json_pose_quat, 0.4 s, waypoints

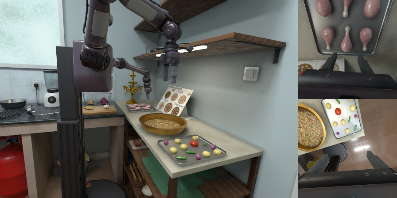R 417 -293 375, 0 0 -100, 0 -100 0, 110. L 480 599 115, 15 0 -99, -3 100 0, 60. Base. Camera 203 -962 410, 18 97 -19, 98 -17 5
{"right": {"position": [0.417, -0.293, 0.375], "rotation": [0.001, -1.000, 0.000, -0.001], "gripper": 0.110}, "left": {"position": [0.480, 0.599, 0.115], "rotation": [0.076, -0.016, 0.997, 0.000], "gripper": 0.060}, "base": [0.000, 0.000, 0.000]}

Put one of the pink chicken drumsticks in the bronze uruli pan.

{"right": {"position": [0.421, -0.290, 0.374], "rotation": [0.000, -1.000, 0.000, 0.001]}, "left": {"position": [0.484, 0.601, 0.110], "rotation": [0.074, -0.016, 0.997, 0.000]}}
